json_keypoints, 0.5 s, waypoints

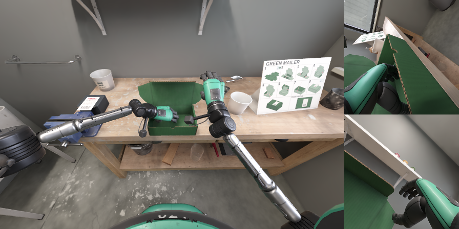R 544 -137 232, 92 1 -40, 40 4 92, 50, tips 15 14 124, 21 79 126, 4 79 126, -12 80 122, -27 82 109. L 526 29 18, 48 -2 -87, -2 100 -3, 77, tips 15 -1 124, 21 -93 125, 4 -92 125, -13 -92 122, -28 -94 107. Base. Head 0 43. Camera 101 0 503, 70 0 -71, 0 -100 0
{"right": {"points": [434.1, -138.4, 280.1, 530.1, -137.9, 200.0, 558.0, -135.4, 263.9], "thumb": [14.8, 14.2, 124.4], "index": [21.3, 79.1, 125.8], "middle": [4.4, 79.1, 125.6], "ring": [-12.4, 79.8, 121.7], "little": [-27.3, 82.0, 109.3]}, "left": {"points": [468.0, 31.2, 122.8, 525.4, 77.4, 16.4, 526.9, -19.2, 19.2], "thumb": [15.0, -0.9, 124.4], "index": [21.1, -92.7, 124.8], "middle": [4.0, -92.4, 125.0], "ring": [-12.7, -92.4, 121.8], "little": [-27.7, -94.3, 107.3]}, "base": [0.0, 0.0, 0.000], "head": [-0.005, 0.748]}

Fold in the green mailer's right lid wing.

{"right": {"points": [450.2, -182.2, 294.9, 527.1, -163.3, 200.7, 561.0, -164.5, 244.3], "thumb": [15.0, 20.8, 124.4], "index": [21.3, 71.4, 125.8], "middle": [4.4, 71.9, 125.6], "ring": [-12.4, 72.9, 121.7], "little": [-27.3, 74.4, 109.3]}, "left": {"points": [468.4, 33.2, 105.1, 523.9, 73.9, -1.5, 524.9, -8.3, -0.5], "thumb": [23.9, -9.7, 125.2], "index": [25.0, -82.8, 125.6], "middle": [4.0, -91.8, 125.0], "ring": [-12.7, -92.6, 121.8], "little": [-27.7, -94.2, 108.0]}, "base": [0.0, 0.1, 0.000]}
